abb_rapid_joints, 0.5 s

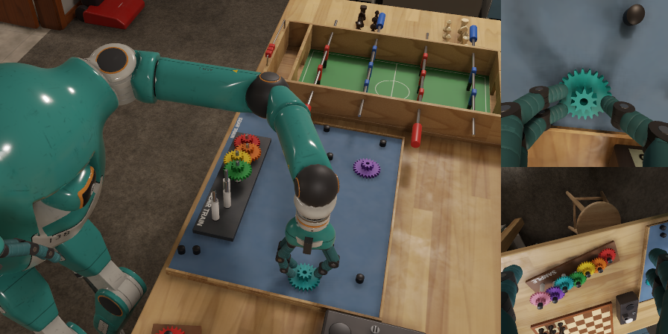R joints 124 110 -54 134 130 -91 -38, 334 -250 251, 16 23 -96, -17 96 20, 126, tips 0 -75 146, 12 74 147, -12 74 147. L joints 105 51 -62 78 -94 97 69, 602 152 42, -1 0 -100, 94 34 -1, 33, tips 0 26 146, 12 -25 147, -12 -25 147. Torso joints 364. Base. Camera 855 -462 952, -38 61 -70, 85 53 0
T_ROB_R: MoveAbsJ [124.4,110.3,-53.5,133.5,129.8,-91.0,-38.0], vmax, fine, tool0;
T_ROB_R: g_MoveTo 126.1;
T_ROB_R: Set_thumb [0.0,-74.9,145.6];
T_ROB_R: Set_index [11.5,73.6,146.7];
T_ROB_R: Set_middle [-11.5,73.6,146.7];
T_ROB_L: MoveAbsJ [105.0,50.7,-62.2,77.8,-94.2,96.6,69.3], vmax, fine, tool0;
T_ROB_L: g_MoveTo 33.4;
T_ROB_L: Set_thumb [0.0,25.6,145.8];
T_ROB_L: Set_index [11.5,-24.8,146.9];
T_ROB_L: Set_middle [-11.5,-24.9,147.1];
Set_torso [363.5];
Set_base [0.0,0.0,0.0];

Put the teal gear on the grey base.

T_ROB_L: MoveAbsJ [104.5,50.6,-62.3,77.9,-94.5,96.1,69.3], vmax, fine, tool0;
T_ROB_L: g_MoveTo 24.0;
T_ROB_L: Set_thumb [0.0,20.1,145.8];
T_ROB_L: Set_index [11.5,-19.3,146.9];
T_ROB_L: Set_middle [-11.5,-19.4,147.1];
